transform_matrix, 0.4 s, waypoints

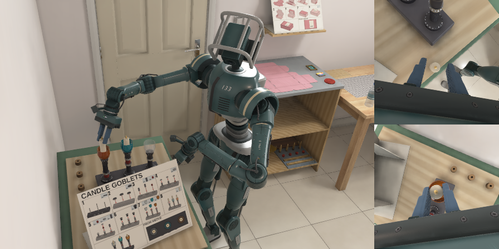R 675 -86 1127, 45 19 -87, 40 -91 1, 24. L 384 60 978, 21 -46 -86, -91 -41 0, 40. Base. Camera 1085 1216 2115, -45 -69 -56, -85 53 3
right matrix: 0.795 0.405 0.452 0.675 0.356 -0.914 0.193 -0.086 0.492 0.008 -0.871 1.127; gripper: 0.024
left matrix: 0.355 -0.912 0.206 0.384 -0.785 -0.410 -0.463 0.060 0.507 0.003 -0.862 0.978; gripper: 0.040
base: 0.000 0.000 0.000

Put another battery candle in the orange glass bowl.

right matrix: 0.795 0.405 0.452 0.675 0.356 -0.914 0.194 -0.086 0.492 0.007 -0.871 1.096; gripper: 0.014
